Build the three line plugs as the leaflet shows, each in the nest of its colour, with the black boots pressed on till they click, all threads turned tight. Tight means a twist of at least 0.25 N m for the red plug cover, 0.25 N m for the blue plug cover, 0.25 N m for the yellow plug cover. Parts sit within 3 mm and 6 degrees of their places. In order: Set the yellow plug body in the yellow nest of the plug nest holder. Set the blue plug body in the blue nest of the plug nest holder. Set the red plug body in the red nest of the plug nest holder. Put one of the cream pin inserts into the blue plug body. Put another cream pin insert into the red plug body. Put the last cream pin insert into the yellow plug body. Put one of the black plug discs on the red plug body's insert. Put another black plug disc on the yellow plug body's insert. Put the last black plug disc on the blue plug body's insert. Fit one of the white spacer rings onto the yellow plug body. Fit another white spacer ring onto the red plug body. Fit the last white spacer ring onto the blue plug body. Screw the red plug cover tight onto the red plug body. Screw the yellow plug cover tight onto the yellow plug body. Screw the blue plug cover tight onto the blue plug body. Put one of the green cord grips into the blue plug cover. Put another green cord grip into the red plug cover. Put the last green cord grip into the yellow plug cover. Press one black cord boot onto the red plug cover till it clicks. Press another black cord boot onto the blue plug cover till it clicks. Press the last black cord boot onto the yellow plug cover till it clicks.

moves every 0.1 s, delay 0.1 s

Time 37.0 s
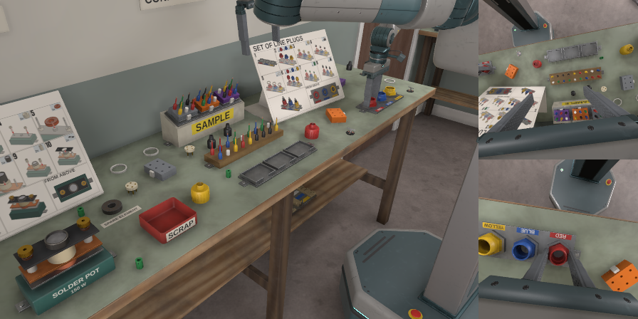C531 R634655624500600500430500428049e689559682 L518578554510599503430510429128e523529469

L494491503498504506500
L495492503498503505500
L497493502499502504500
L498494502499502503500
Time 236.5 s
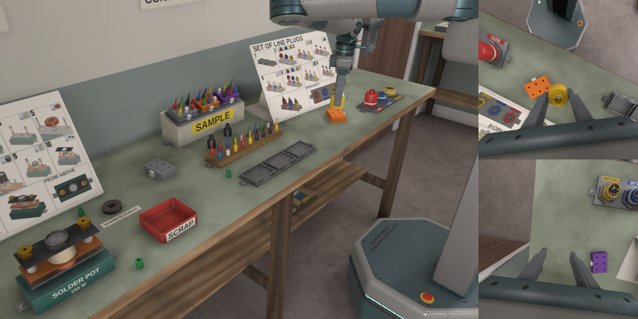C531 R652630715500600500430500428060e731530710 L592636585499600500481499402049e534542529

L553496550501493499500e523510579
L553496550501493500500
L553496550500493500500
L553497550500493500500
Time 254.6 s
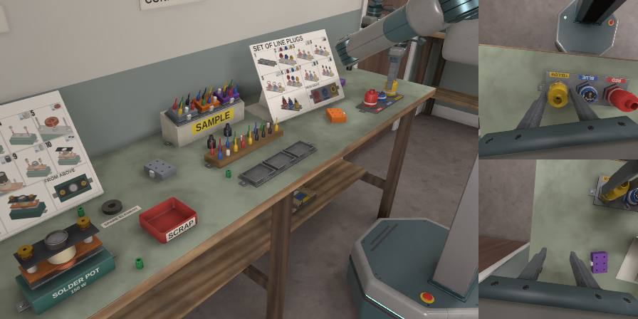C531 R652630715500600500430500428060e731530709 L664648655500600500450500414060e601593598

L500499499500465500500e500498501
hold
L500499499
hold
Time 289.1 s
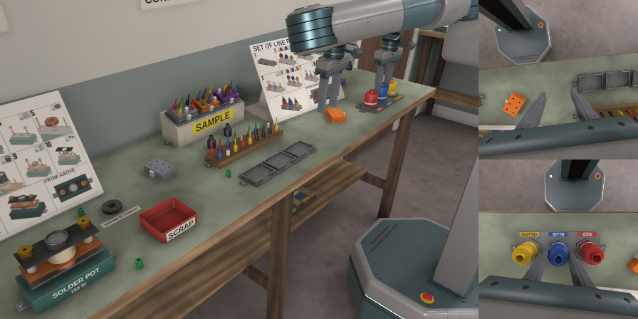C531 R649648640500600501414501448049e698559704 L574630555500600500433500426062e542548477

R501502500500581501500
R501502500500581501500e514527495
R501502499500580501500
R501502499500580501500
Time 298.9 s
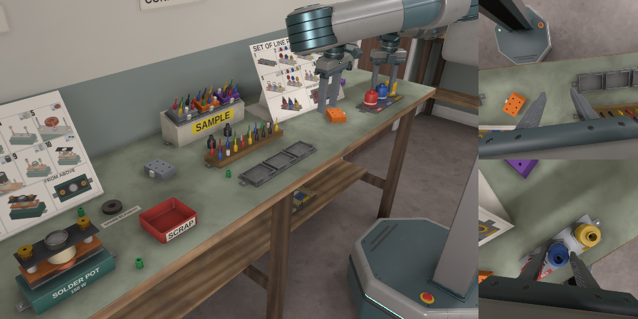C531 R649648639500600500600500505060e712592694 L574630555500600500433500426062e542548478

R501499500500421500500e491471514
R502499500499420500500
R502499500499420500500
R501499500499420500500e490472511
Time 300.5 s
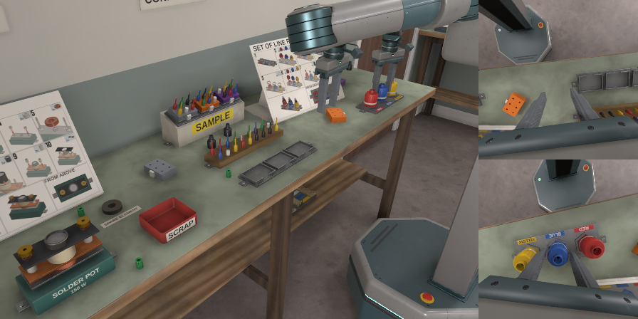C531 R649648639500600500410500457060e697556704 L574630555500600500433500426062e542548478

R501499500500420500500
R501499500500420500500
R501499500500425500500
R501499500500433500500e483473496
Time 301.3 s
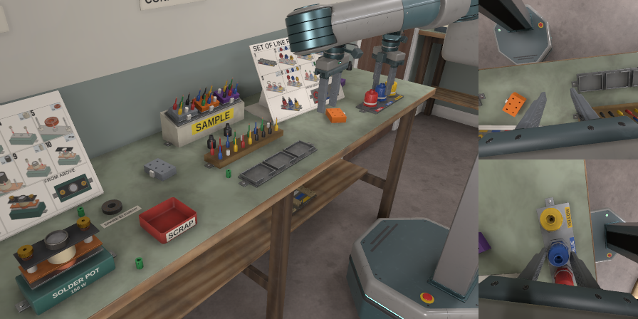C531 R649648639500600500546500411060e687540703 L574630555500600500433500426062e542548478

hold
hold
R501499500500500500482
hold
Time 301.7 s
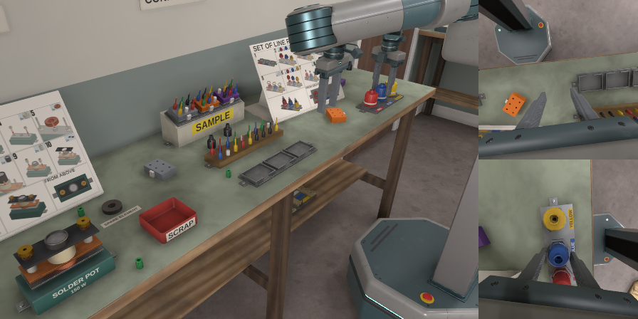C531 R649648640500600500552500415060e686539703 L574630555500600500433500426062e542548477

hold
R501500500
R501500500500503500500
R501500500500517500500
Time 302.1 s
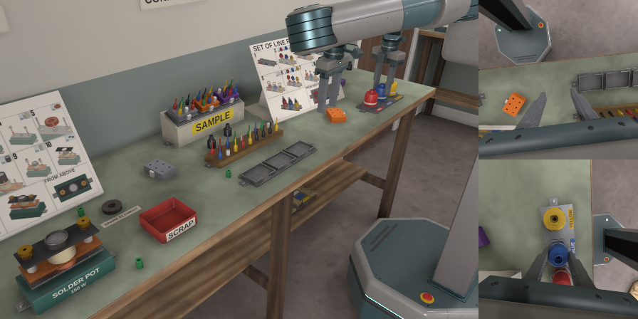C531 R649648640500600500553500415049e686539703 L574630555500600500433500426062e542548477

R501500500500534500504
R501500500500553501500
R501500500500566501500e518526504
R501500500500574501500
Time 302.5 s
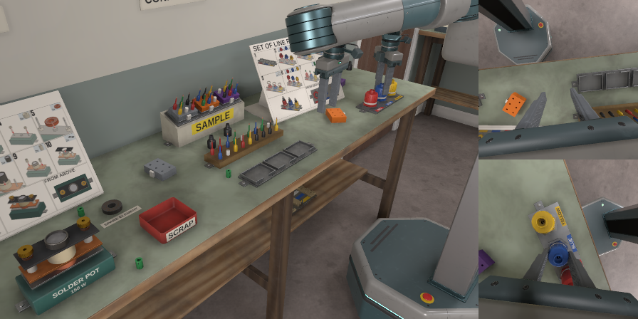C531 R649648640500600500515500401049e689543704 L574630555500600500433500426062e542548477

R501500500500578501500
R501500500500580500500e518530501
R501500500500580500500
R501500500500580501500e516527499
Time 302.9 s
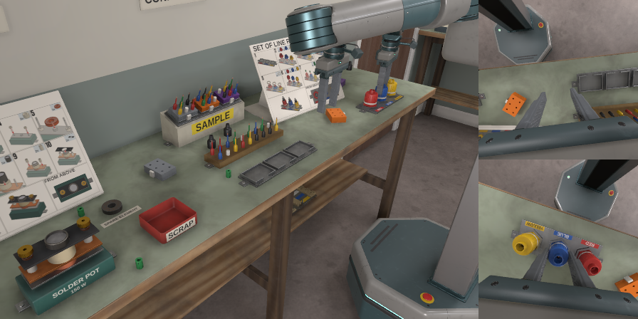C531 R649648640500600500435501424049e695552704 L574630555500600500433500426062e542548477

R501500500500580501500
R501500500500580501500
R501500500500580501500e514527496
R501500500500581500500
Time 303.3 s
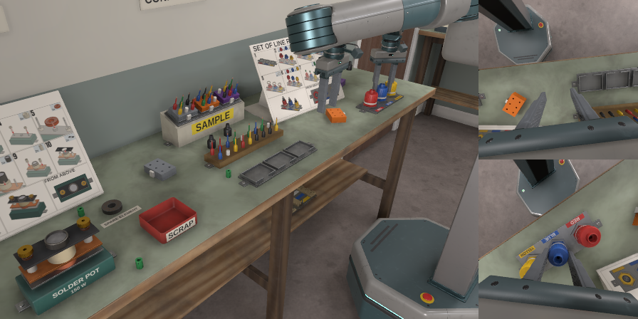C531 R649648640500600500400500492049e700561704 L574630555500600500433500426062e542548477

R501500500500581500500
R501500500500580500500e512526494
R501500500501580501500
R501501500501580501500
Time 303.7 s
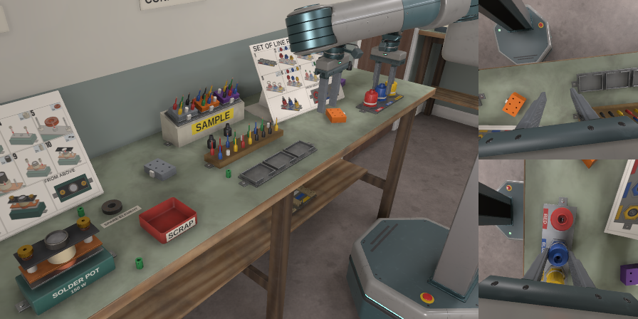C531 R649648640501600500440500580049e704570703 L574630555500600500433500426062e542548477

R501501500501580501500e511526491
R501501500500580500500
R501501500500580500500
R501501500500580500500
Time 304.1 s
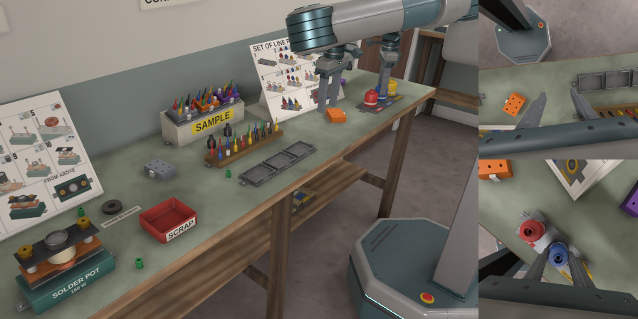C531 R649648640500600500525500597049e708578700 L574630555500600500433500426062e542548477

R501501500501581500500e509527489
R501501500501581500500
R501501500500579500500
R501501500500572500500
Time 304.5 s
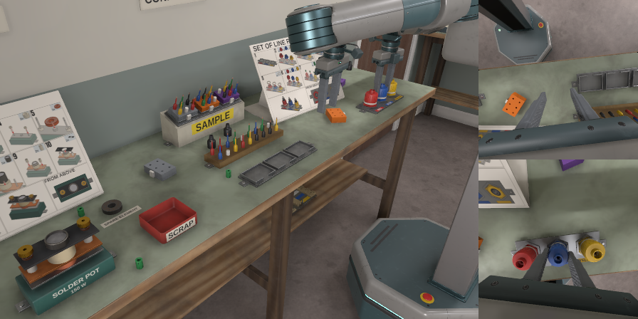C531 R649648640500600500586500550049e711587696 L574630555500600500433500426062e542548478

R501501500500561500500
R501501500500541500500e503513492
R501500500500522500511
hold
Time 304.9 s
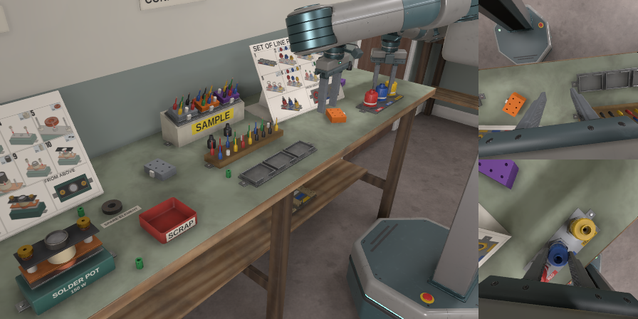C531 R649648640500600500598500479051e714595692 L574630555500600500433500426062e542548478

hold
hold
R501499499500497500500
R501500499500483500500
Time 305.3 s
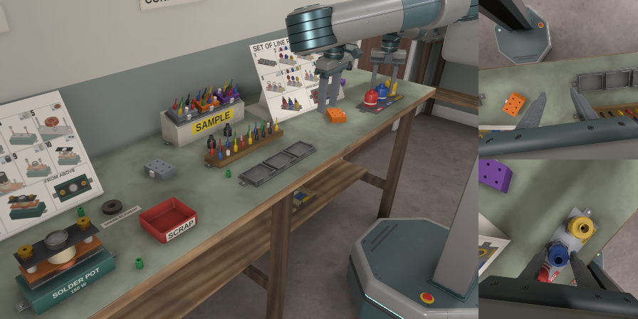C531 R649649640500600500597500474060e714595692 L574630555500600500433500426062e542548478

R501500499500466500500
R501499500500447500500
R501499500500434500500e492476513
R501499500500426500500
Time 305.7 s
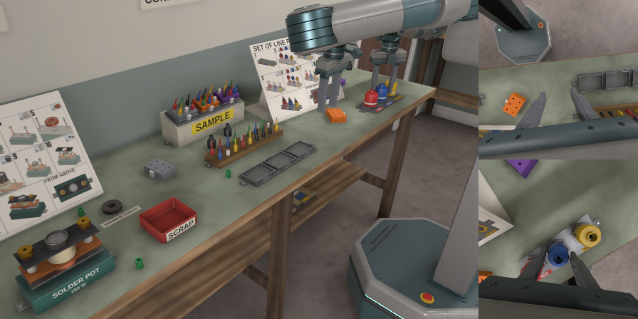C531 R649649639500600500599500514060e713593693 L574630555500600500433500426062e542548478

R501499500500422500500
R501499500500420500500e490471513
R501499500499420500500
R501499500499420500500
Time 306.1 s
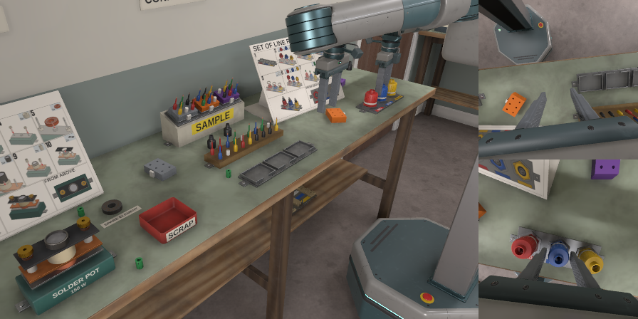C531 R649649639500600501563499578060e709584698 L574630555500600500433500426062e542548478

R501499500499420500500e490471511
R501499500500420500500
R501499500500420500500
R502499500500420500500e488472507
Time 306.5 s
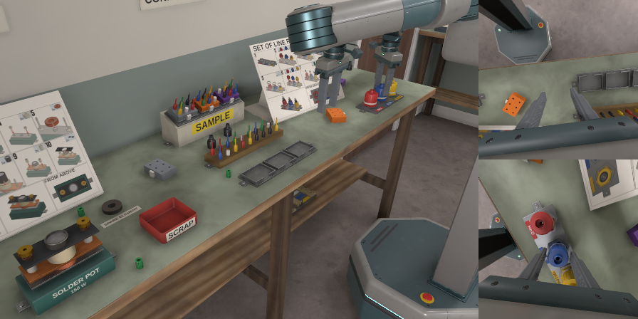C531 R648649640500600501467499595060e706575701 L574630555500600500433500426062e542548478

R502499500500420500500
R501499500500420500500
R501499500500420499500
R501499500500420499500e484471504
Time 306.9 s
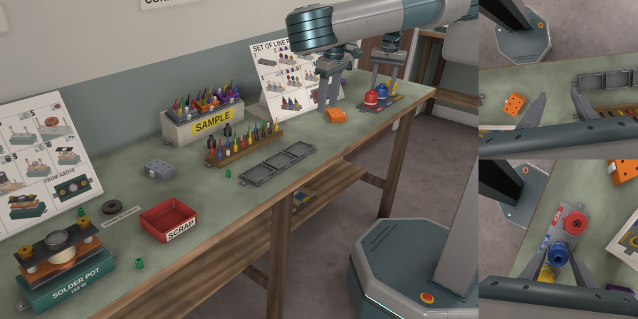C531 R649649639500600501406499534060e702566703 L574630555500600500433500426062e542548478

R501499500500420499500
R501499500500420499500
R502499500500420499500e484470502
R502499500499420499500
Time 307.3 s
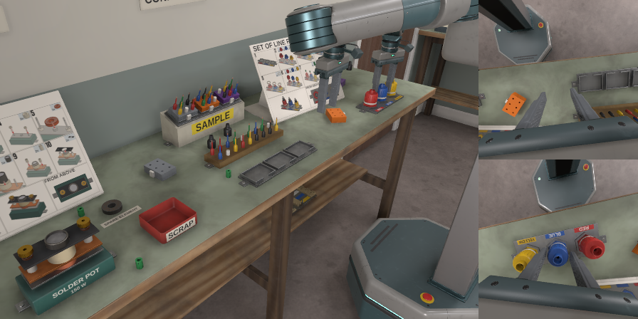C531 R649649640500600501415500447060e697558704 L574630555500600500433500426062e542548478

R501499500499420500500
R501499500500420500500e482470498
R501499500500421500500
R501499500500428500500
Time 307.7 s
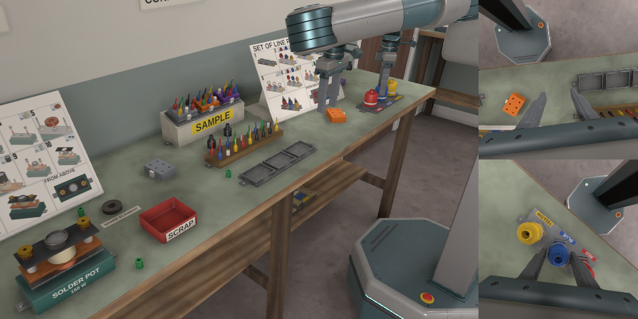C531 R649649640500600500477500403060e692548704 L574630555500600500433500426062e542548478

R501499500500439499500
R501499500500460500500
R502499500500478500500
R502499500
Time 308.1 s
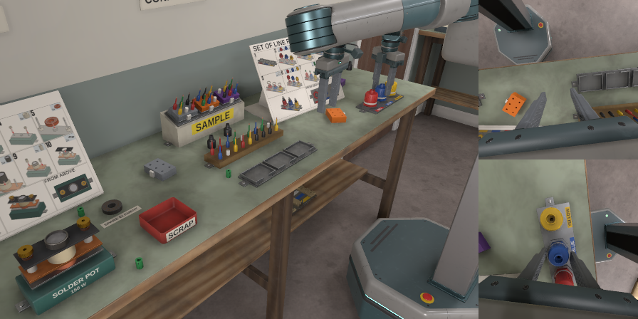C531 R648648639500600500546500411060e687541703 L574630555500600500433500426062e542548477

hold
hold
hold
R501499500500501500482
hold
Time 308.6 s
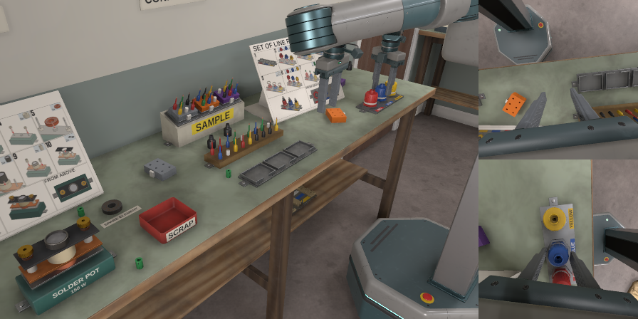C531 R649648639500600500553500415060e687540703 L574630555500600500433500426062e542548477

hold
hold
R501500500500508500500
R501500500500523500500e504507501
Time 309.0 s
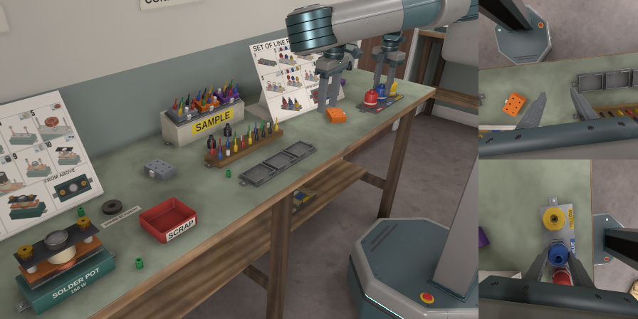C531 R649648639500600500552500414049e687540703 L574630555500600500433500426062e542548477

R501500500500542500504
R501500500500559501500
R501500500500569501500
R501500500500574501500e518527503
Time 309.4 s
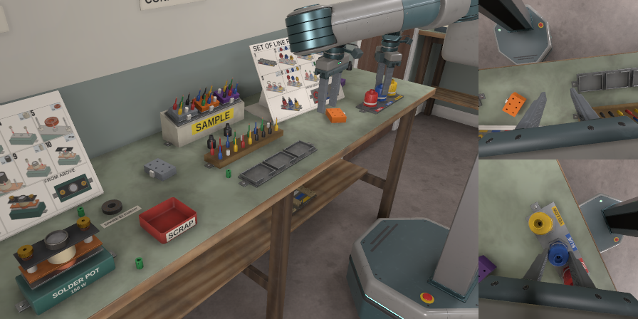C531 R649648639500600500507500400049e689544704 L574630555500600500433500426062e542548477

R501500500500576500500
R501500500500577500500
R501500500500578500500
R501500500500578501500e517528499
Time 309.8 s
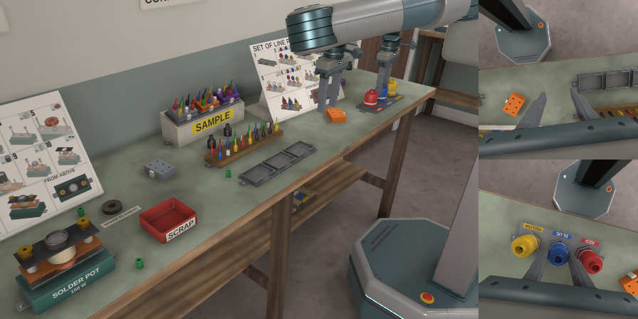C531 R649648640501600500430501429049e695553704 L574630555500600500433500426062e542548477

R501500500500578501500
R501500499500578501500
R501500499500578501500e514526496
R501500499500578501500
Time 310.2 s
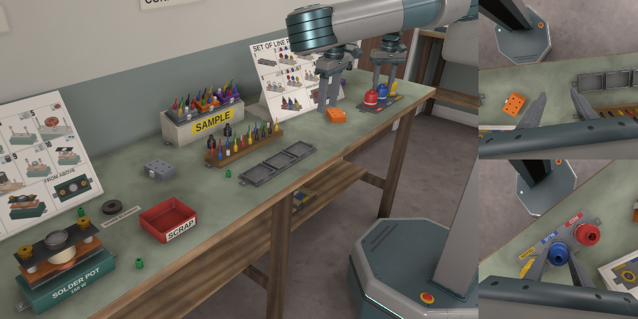C531 R649648640500600500400500508049e700562704 L574630555500600500433500426062e542548477

R501500499500577500500
R501501500500577500500
R501501500500577501500e512525494
R501501500500578501500
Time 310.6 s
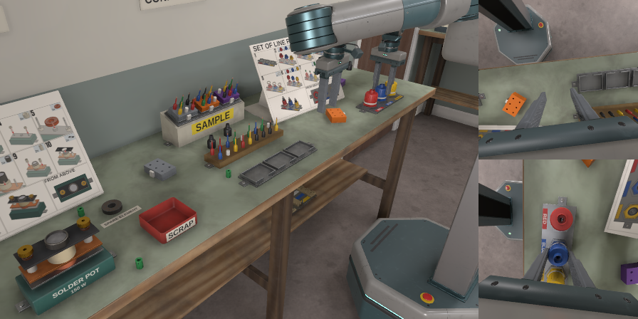C531 R649648640501600500441500581049e704571702 L574630555500600500433500426062e542548477

R501501500500578501500
R500501500500578500500
R500501500500578500500e509525490
R500501500501578500500
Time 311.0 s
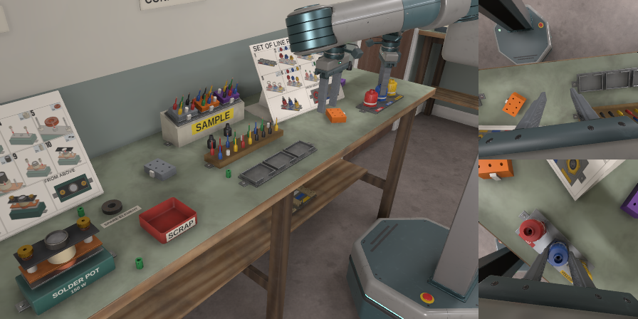C531 R649649640500600500524500597049e708579700 L574630555500600500433500426062e542548477

R500501500501573500500
R501501500501565500500
R501501500500558501500
R501501500500553501500e507517491
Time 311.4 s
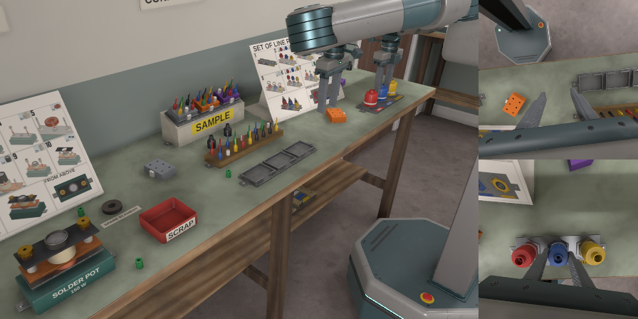C531 R649649639501600500586499551049e711587696 L574630555500600500433500426062e542548477

R501501500500548500500
R501500500500543500500
R501500500500537500500
R501500500500531500500
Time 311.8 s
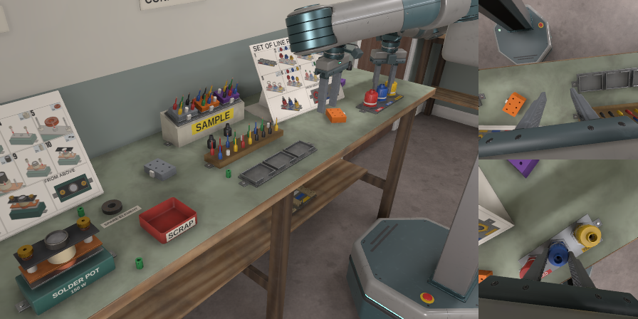C531 R649649639500600500600500501049e713592694 L574630555500600500433500426062e542548478

R501500500500527500500
R501500500500523500500
R501500499500517500500
hold
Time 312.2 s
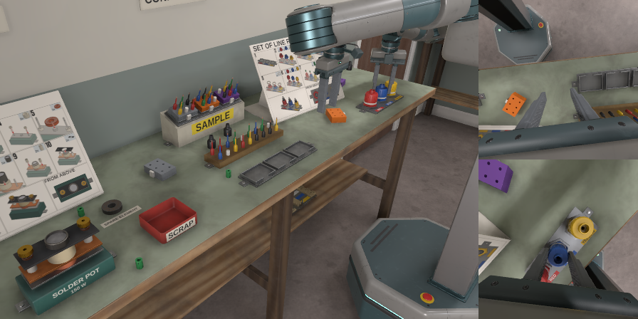C531 R649649640500600500596500473049e714596692 L574630555500600500433500426062e542548478

hold
hold
hold
hold
R501500500500503500513 L496500496500500500470
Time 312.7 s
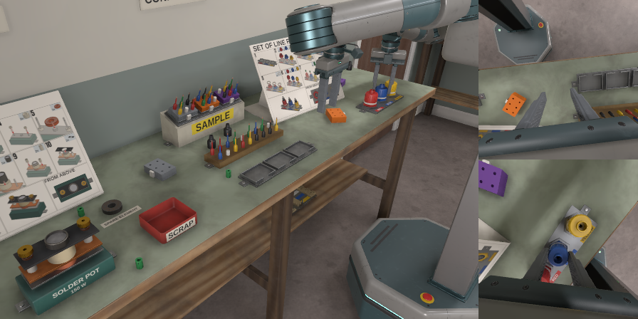C531 R649649639500600500595500468049e714597691 L574630555500600500433500426062e542548478

R501499500 L489501491
R501494500 L475504481
R501486499 L463506472
R501474499e490488506 L452508464
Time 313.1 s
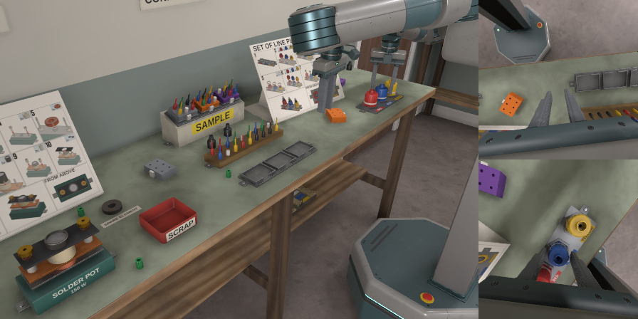C531 R649648640500600500594500466062e714597691 L571631552500600500433500426032e543547473

R500466500500499500500e486476513 L446509459
R500465504500493500500e486466518 L442510457
R501470509500484500500e491461520 L441510456
R501480516500470500500e499453524 L441510456
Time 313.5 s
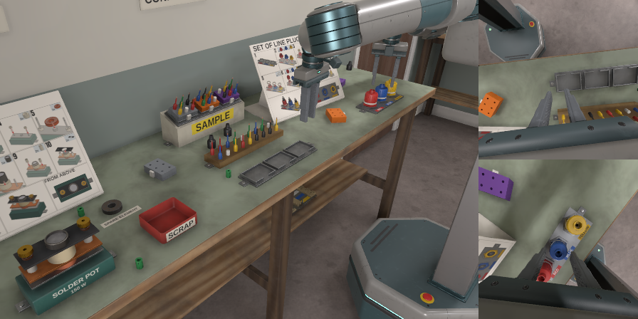C531 R648639640500600500595500468062e711591694 L554634540501600500433501426032e551544458

R500488523500458500500e506455522 L441510456
R500494529500449500500e513461519 L441510456
R499496531500445500500e515469514 L440510455
R500496531500443500500e517473512 L441509455
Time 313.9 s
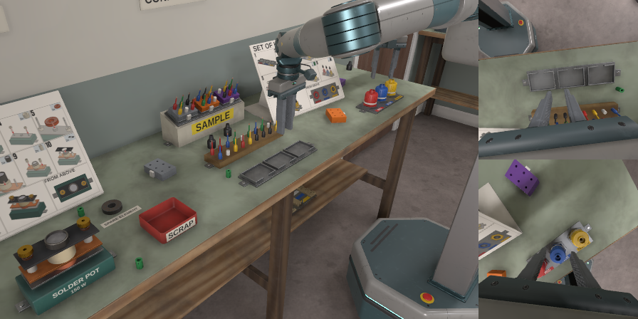C531 R648634646500600501600500508062e711577701 L534638527501600501433501426032e557541449

R499496532500442500500e516475510 L440509456
R499497532500441500500e516477509 L441510456
R499497532499441500500e516478508 L441510457
R499497532499441500500 L444509458499500501500
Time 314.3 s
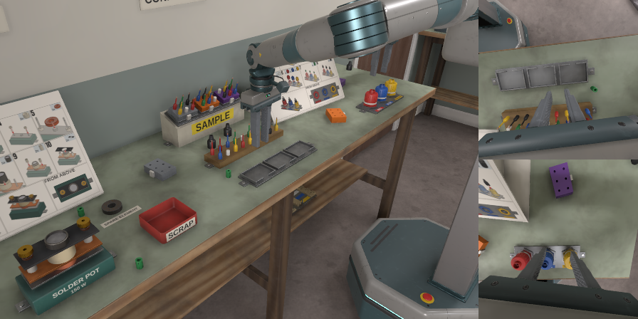C531 R648633656500600501575499566062e717568705 L514641512501600501433501426032e559541447

R500496532500442500500 L448508462
R500496532500442500500 L460506470
R499497532500442501500e513488503 L472504479
R499497531500441500500e511489503 L485501488
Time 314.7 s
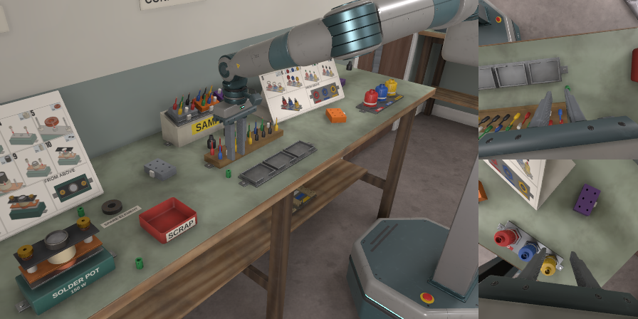C531 R647633665501600500527500596062e722562707 L498644501501600500433501426032e557542450

R500497532500441500500
R499497532500441500500
R499497532500441500500
R499497532500441500500
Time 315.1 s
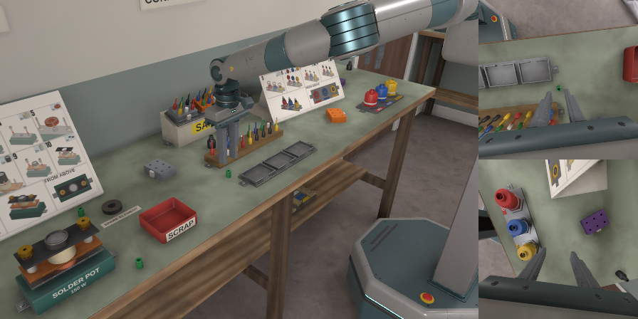C531 R646632677500600500456500590062e725558708 L493645497500600500433500426032e556542451

R499496532500441501500 L501499500
R499496531500441501500
R500496531500441500500
R500497532500442500500
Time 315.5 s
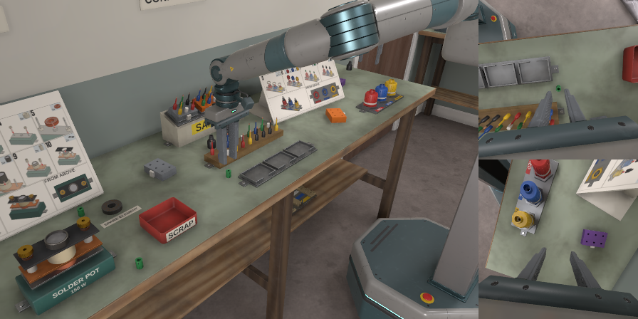C531 R646631687500600500410500544062e728555708 L493645497500600500433500426032e556542451

R499497532500442500500e501488502
R499497532500443500500
R499497530501444500500
R500497527501450500500
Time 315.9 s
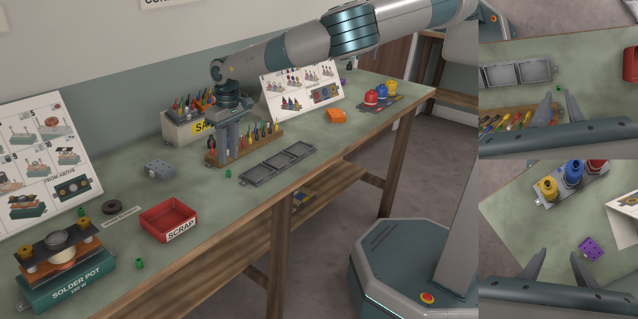C531 R645630697500600500402500480062e729552709 L493645497500600500433500426032e556543451

R500497522500458500500
R500498516500469500500
R501499511500479500500
R501499506500488500500
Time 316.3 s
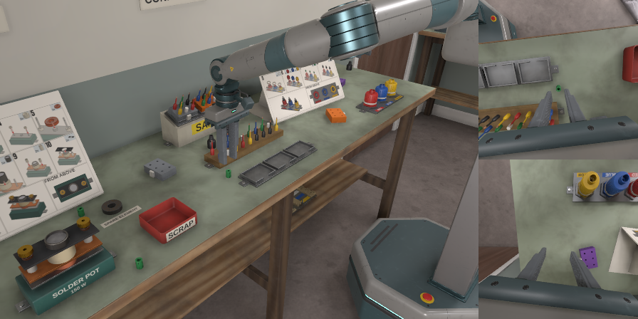C531 R645629705500600500423500436062e729550709 L493645497500600500433500426032e556543451

hold
hold
hold
hold
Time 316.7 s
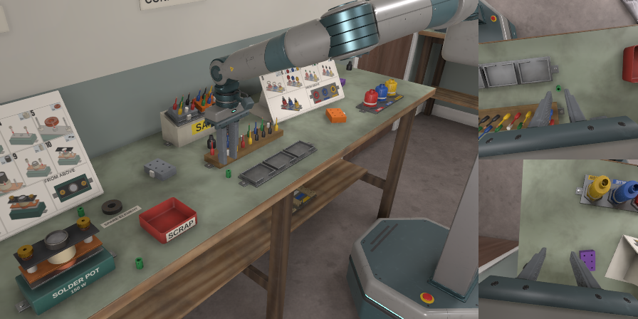C531 R644629707501600500430500428062e729550709 L493645497500600500433500426032e556543451

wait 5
L501504499
L502511499
L502520498
L502526499
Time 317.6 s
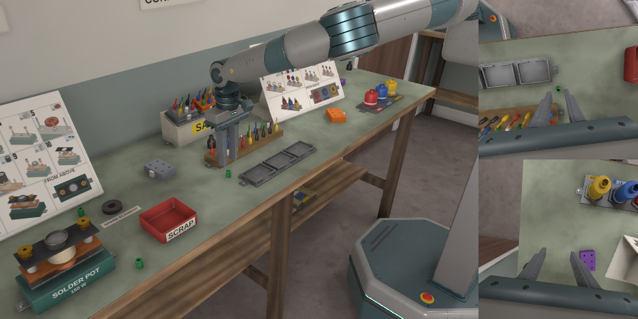C531 R644629707501600500430500428062e729550709 L493647497500600500433500426032e556543451

L501524499
L501518500
L501510500
hold
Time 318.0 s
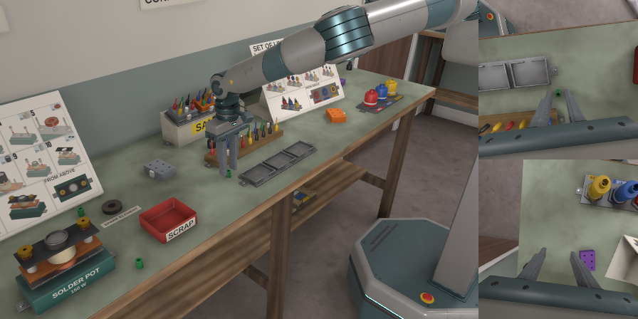C531 R644629707501600500430500428062e729550709 L493655496500600500433500426032e554545454

hold
hold
L501498500500500500478
hold
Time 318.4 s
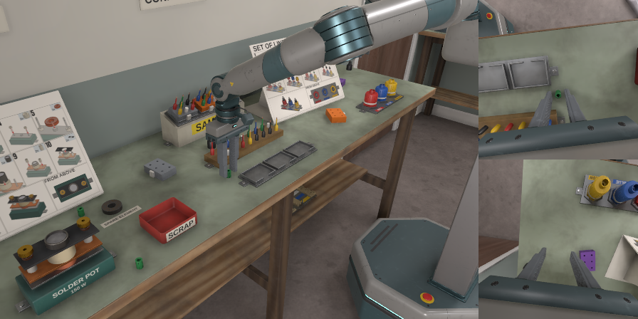C531 R644629707501600500430500428062e729550709 L493656496500600500433500426031e554546454

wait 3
L501499500500500500496
L501499500500500500505
hold
hold
L502492500
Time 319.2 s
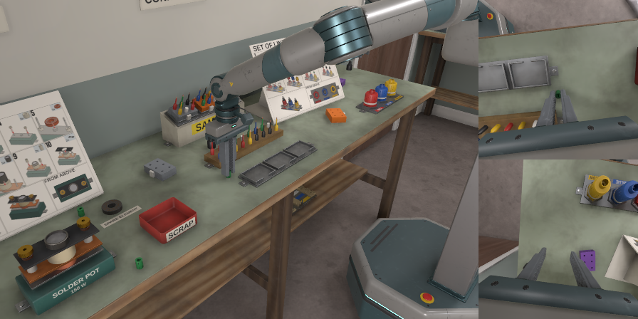C531 R644629707501600500430500428062e729550709 L493656496500600500433500426014e554546454

L502485501
L506473504
L512466509
L526470522
